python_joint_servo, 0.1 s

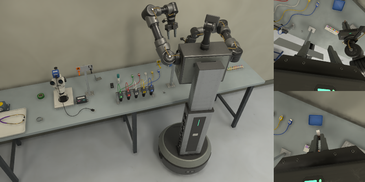R joints 96 9 -108 97 -54 -11 -50, 549 14 969, 26 29 -92, 73 -68 -1, 9. L joints 133 22 -112 103 -71 51 18, 448 150 1229, -22 -11 -97, 45 -89 0, 60. Torso joints 793. Base. Camera -1383 623 2349, 72 -6 -69, -9 -100 -1
right.servo_j([1.667, 0.155, -1.892, 1.699, -0.946, -0.200, -0.881])
right.gripper.move(0.009)
left.servo_j([2.322, 0.391, -1.962, 1.799, -1.247, 0.895, 0.307])
left.gripper.move(0.060)
torso.move(0.793)
base.move(0.000, 0.000, 0.000)

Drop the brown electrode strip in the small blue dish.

right.servo_j([1.588, 0.063, -1.919, 1.513, -0.879, -0.191, -0.995])
right.gripper.move(0.007)
left.servo_j([2.322, 0.390, -1.962, 1.799, -1.247, 0.895, 0.309])
